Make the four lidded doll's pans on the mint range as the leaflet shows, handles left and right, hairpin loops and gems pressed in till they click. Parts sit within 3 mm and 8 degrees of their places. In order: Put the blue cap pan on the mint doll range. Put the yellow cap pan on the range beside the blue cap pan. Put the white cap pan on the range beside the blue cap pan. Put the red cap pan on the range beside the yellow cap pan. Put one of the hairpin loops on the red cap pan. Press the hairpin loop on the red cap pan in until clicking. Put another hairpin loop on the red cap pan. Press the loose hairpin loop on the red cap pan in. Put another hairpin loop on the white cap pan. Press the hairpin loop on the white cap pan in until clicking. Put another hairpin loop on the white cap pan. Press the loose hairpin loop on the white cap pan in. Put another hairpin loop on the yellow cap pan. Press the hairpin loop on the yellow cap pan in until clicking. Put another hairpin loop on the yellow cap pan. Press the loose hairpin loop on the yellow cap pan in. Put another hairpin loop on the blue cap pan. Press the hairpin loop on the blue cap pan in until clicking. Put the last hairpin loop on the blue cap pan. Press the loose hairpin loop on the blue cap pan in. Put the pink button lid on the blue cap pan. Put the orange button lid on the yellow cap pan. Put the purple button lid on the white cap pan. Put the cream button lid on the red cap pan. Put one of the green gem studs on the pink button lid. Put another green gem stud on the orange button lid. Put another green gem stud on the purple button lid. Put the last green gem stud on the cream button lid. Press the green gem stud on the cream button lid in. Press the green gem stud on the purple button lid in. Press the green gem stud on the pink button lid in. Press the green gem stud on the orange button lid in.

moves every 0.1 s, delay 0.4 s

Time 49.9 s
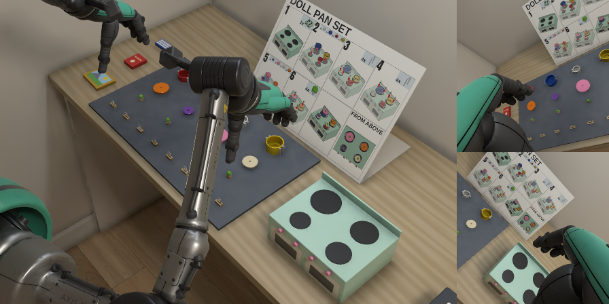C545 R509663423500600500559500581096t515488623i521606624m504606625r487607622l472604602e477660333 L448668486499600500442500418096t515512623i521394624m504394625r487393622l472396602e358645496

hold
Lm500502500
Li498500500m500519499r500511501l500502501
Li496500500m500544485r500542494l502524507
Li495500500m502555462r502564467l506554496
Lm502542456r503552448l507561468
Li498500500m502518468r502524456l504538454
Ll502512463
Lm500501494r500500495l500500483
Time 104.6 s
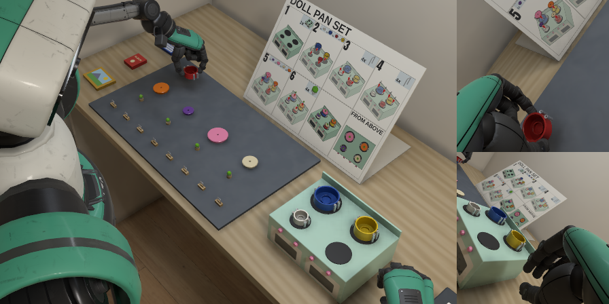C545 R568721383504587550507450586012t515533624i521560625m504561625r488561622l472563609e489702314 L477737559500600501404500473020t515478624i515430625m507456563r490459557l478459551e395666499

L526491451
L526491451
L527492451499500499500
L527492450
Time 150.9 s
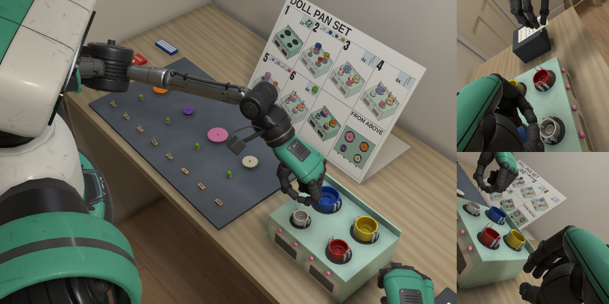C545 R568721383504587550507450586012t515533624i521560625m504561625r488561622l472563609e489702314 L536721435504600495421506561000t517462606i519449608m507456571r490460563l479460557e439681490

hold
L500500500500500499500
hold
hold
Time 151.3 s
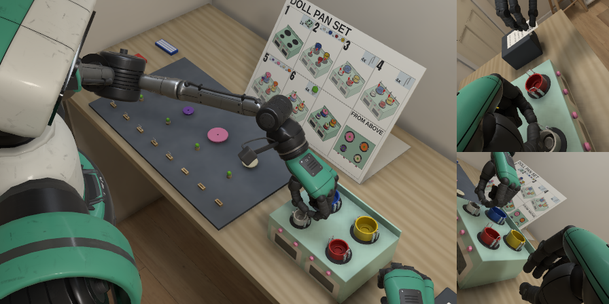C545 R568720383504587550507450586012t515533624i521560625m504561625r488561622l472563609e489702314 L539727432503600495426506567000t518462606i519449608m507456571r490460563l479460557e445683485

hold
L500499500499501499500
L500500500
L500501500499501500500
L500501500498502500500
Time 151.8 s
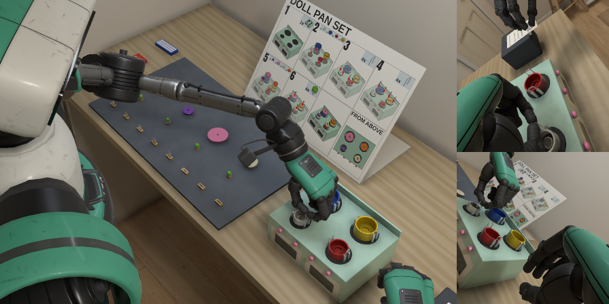C545 R568720383504587550507450586012t515533624i521560625m504561625r488561622l472563609e489702314 L540728432504600495426506567000t518462606i519449608m507456571r490460563l479460557e445684485

L500500500498502499500
L500500499499502499500
L499501499499501499500
L500502500
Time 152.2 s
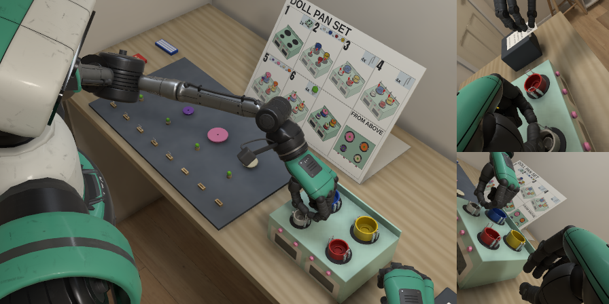C545 R568720383504587550507450586012t515533624i521560625m504561625r488561622l472563609e489702314 L540728432505600493427508568000t518462606i519449608m507456571r490460563l479460557e444684485

L500504500
L500504500500501500500
L499504500
L500502500
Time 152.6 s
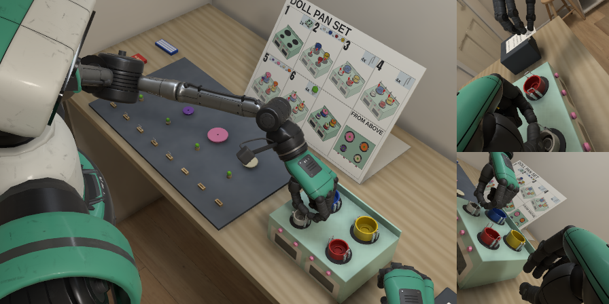C545 R568720383504587550507450586012t515533624i521560625m504561625r488561622l472563609e489702314 L540728432506599491429511569000t518462606i519449608m507456571r490460563l479460557e444684485

L500501500
hold
hold
Lt500499500i500501500
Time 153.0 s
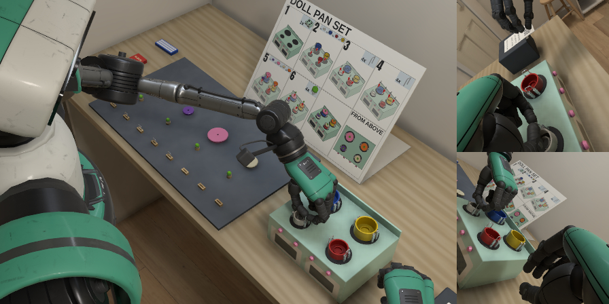C545 R568720383504587550507450586012t515533624i521560625m504561625r488561622l472563609e489702314 L540730432506599491429511570000t518462606i519449608m507456571r490460563l479460557e444685484

Lt499500500i500501500
Lt500501500i500499500
Lt500502500i500498500
Lt501503500i500497500
hold
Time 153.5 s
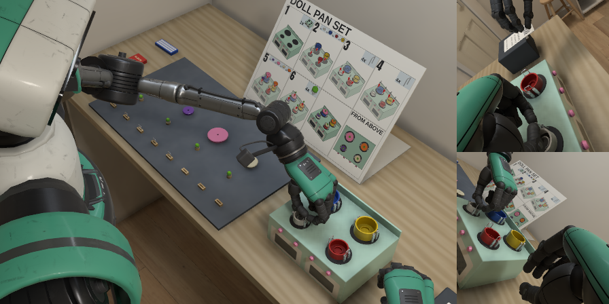C545 R568720383504587550507450586012t515533624i521560625m504561625r488561622l472563609e489702314 L540730432506599491429511570000t518462606i519449608m507456571r490460563l479460557e444685484

Lt500501500i499496500m500500501r500500501l500500501
Lt499498500m500500502r500500502
L499500500l500500502
Lm500500502r500500502
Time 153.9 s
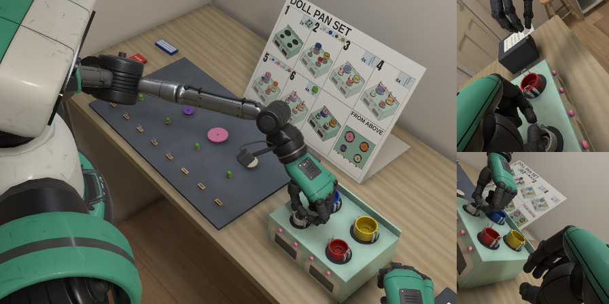C545 R568720383504587550507450586012t515533624i521560625m504561625r488561622l472563609e489702314 L540730432506599491429511570000t518465606i519446608m507456571r490460563l479460557e444685484

L499499501
L499499501l501501501
L499499501m499500501r500500501
hold
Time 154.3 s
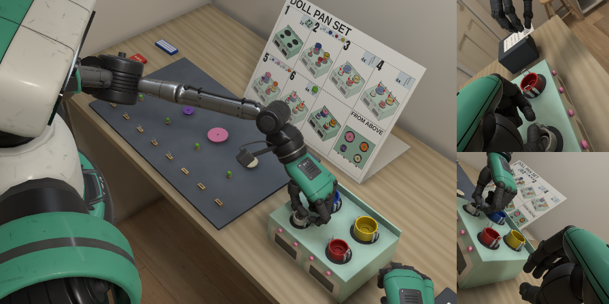C545 R568720383504587550507450586012t515533624i521560625m504561625r488561622l472563609e489702314 L540730432506599491429511570000t517464606i518443608m507456573r490460564l478460558e444685484

L499498501
L499495500
L500493500t500496500i501506499
L500494501501501501500
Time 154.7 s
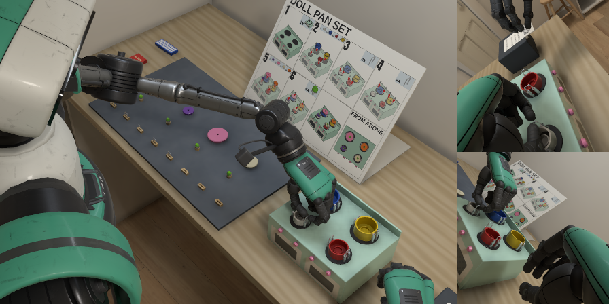C545 R568720383504587550507450586012t515533624i521560625m504561625r488561622l472563609e489702314 L539730432506599491429511570000t517463606i518443608m506456574r490460566l479461560e443685485

L500497501502502501500t500496500
L500499500503503501500t500496500
L500499500503503502500t500499499i500502499r500500499
L500499500503503502500t501498498i501503498m500500497r500500497l500500498
